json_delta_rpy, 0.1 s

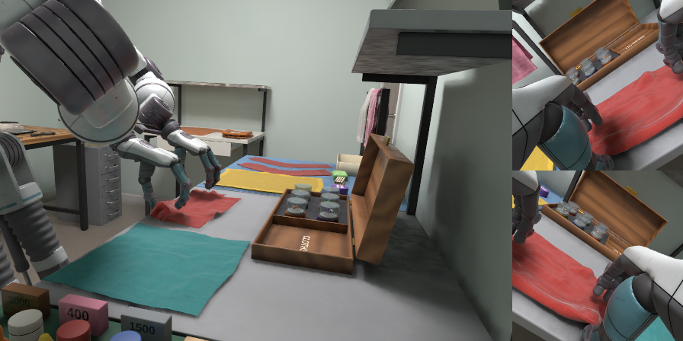R 404 -9 819, 20 -3 -98, 97 -14 20, 50, tips 22 23 153, 30 93 155, 6 93 155. L 443 177 819, 20 -5 -98, -95 23 -21, 51, tips 22 -22 153, 30 -93 155, 6 -93 155. Camera 648 -844 1096, -3 98 -22, 100 5 6

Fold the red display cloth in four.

{"right": {"position": {"x": -1.5, "y": 0.1, "z": 0.3}, "rotation": {"roll": 0.1, "pitch": 1.1, "yaw": 0.0}}, "left": {"position": {"x": -1.3, "y": 0.4, "z": 0.5}, "rotation": {"roll": 0.1, "pitch": 1.1, "yaw": 0.0}, "grip": 0.42}}
